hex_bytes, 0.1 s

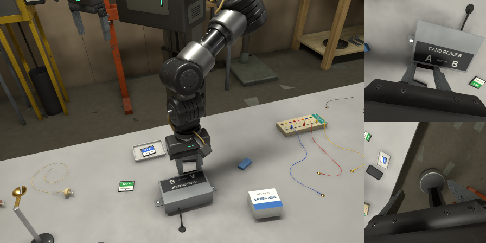R -303 307 871, 0 100 0, -84 0 54, 110. L -10 587 524, 1 100 -6, -96 0 -27, 42. Camera 624, -3 62 79, 100 5 0

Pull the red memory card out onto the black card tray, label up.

7FF8008008008008000007E87F87F38068077FDB96
